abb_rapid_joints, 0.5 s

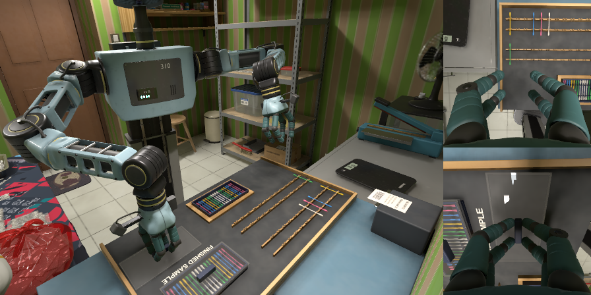R joints 68 32 -77 77 -109 87 31, 543 -169 36, 0 0 -100, -98 -21 0, 10, tips 19 -11 131, 19 15 131, -19 15 131, -19 -12 131. L joints 109 80 -110 132 -106 78 -24, 433 300 165, 33 7 -94, 21 -98 0, 40, tips 19 28 131, 19 -28 131, -19 -28 131, -19 28 131. Torso joints 713. Base. Camera 986 -249 492, -78 45 -43, 51 86 -4
T_ROB_R: MoveAbsJ [67.7,31.9,-76.6,76.7,-108.7,86.7,31.2], vmax, fine, tool0;
T_ROB_R: g_MoveTo 9.7;
T_ROB_R: Set_thumb [18.6,-10.8,131.2];
T_ROB_R: Set_index [18.6,15.1,131.1];
T_ROB_R: Set_middle [-18.6,14.6,131.1];
T_ROB_R: Set_ring [-18.6,-11.6,131.2];
T_ROB_L: MoveAbsJ [109.2,79.9,-109.7,131.5,-106.3,78.4,-24.3], vmax, fine, tool0;
T_ROB_L: g_MoveTo 39.8;
T_ROB_L: Set_thumb [18.6,28.0,131.1];
T_ROB_L: Set_index [18.6,-28.0,131.1];
T_ROB_L: Set_middle [-18.6,-28.1,131.2];
T_ROB_L: Set_ring [-18.6,27.7,131.0];
Set_torso [712.8];
Set_base [0.0,0.0,0.0];

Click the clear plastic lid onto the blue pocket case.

T_ROB_R: MoveAbsJ [68.6,32.1,-76.2,77.8,-108.1,88.0,31.8], vmax, fine, tool0;
T_ROB_R: g_MoveTo 0.0;
T_ROB_R: Set_thumb [18.6,3.9,123.0];
T_ROB_R: Set_index [18.6,-12.3,118.0];
T_ROB_R: Set_middle [-18.6,-12.6,118.0];
T_ROB_R: Set_ring [-18.6,11.6,119.0];
T_ROB_L: MoveAbsJ [109.2,80.0,-109.6,131.6,-106.3,78.5,-24.3], vmax, fine, tool0;
T_ROB_L: g_MoveTo 39.7;
T_ROB_L: Set_thumb [18.6,28.1,131.0];
T_ROB_L: Set_middle [-18.6,-27.7,131.0];
T_ROB_L: Set_ring [-18.6,27.8,131.0];
Set_base [0.0,0.1,0.0];
